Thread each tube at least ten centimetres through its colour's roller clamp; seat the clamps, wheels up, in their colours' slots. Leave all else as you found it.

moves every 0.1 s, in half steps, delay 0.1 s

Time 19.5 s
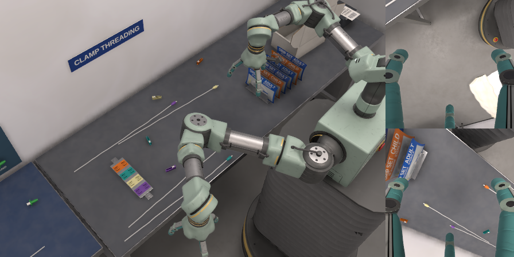C554 R563786521500600500431500428142t500418647i571541647m429541647e621738560 L511798365500600500569500573142t500582647i571459647m429459647e511753433

R504498499 L502496500
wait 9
L502496500498500500500
L495494493494504499500
L483486480485510496500
L464476467473518494500
L445466458460526492500
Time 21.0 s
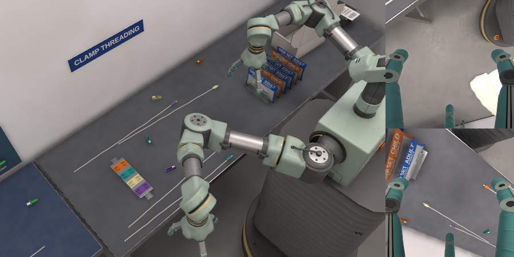C554 R563786521500600500431500428142t500418647i571541647m429541647e621738560 L509797363502600495571503570142t500582647i571459647m429459647e511756433

L424458455452534489500e503552518
L404450458443540485500e507564519
L386444469434548482500e509574517
L368444486430554477500e513584516
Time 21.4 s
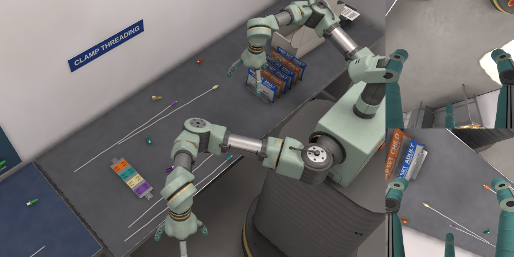C554 R563787521500600500431500428142t500418647i571541647m429541647e621738559 L498791355505595470582514555142t500582647i571459647m429459647e511763435

L356456508427560473500e516594514
L345470534426562469500e520594511
L345488559428564467500e524592510
L352512578432564464500
